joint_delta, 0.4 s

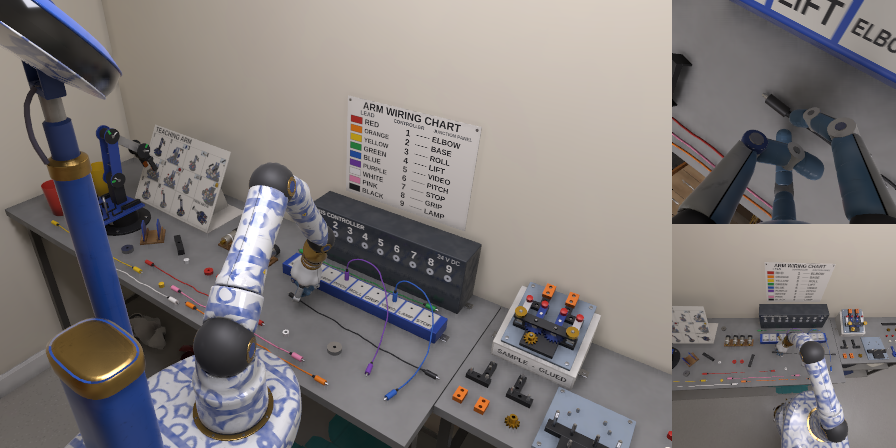R joints -25 50 -9 98 51 36 68, 521 243 833, 1 37 -93, -3 -93 -37, 24, tips 0 28 102, 13 8 146, -14 8 146. Torso joints 570. Base. Camera -380 -597 1841, 67 52 -53, 62 -79 1

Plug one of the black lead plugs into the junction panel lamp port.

R502535509474511486500500t500500500i501500501m500500500 B500500500
